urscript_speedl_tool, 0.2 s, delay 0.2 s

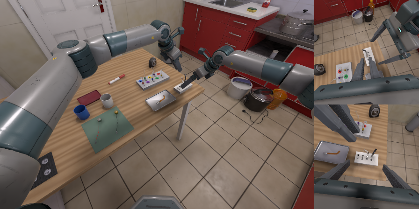R 204 522 642, -32 87 39, 77 0 64, 128. L 121 439 660, 43 86 26, 51 0 -86, 18. Camera 610, 0 75 66, 100 0 0

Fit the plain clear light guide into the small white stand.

speedl(in_tool([0.015, 0.001, -0.061, 0.00, 0.00, 0.00]), a=5) # right
rq_move(0) # right
speedl(in_tool([0.000, 0.000, 0.000, 0.00, 0.00, 0.00]), a=5) # left
rq_move(219) # left
